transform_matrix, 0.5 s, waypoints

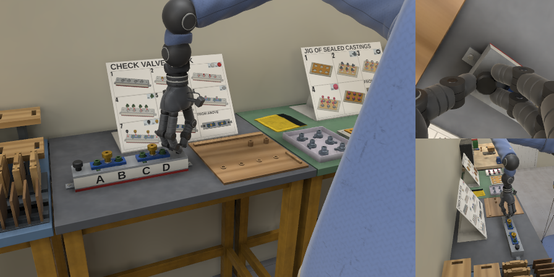R 708 -71 78, 1 0 -100, -15 99 -1, 14, tips 0 -20 177, 15 16 178, -15 17 178. Camera -52 579 520, 65 -65 -39, -71 -70 0
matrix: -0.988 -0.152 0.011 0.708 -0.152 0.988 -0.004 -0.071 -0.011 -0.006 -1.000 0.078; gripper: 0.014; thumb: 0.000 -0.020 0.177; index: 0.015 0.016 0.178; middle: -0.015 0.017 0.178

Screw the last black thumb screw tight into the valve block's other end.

matrix: -0.685 0.728 0.001 0.705 0.728 0.685 -0.006 -0.070 -0.006 -0.003 -1.000 0.077; gripper: 0.000; thumb: 0.000 -0.009 0.172; index: 0.015 0.011 0.176; middle: -0.015 0.011 0.176
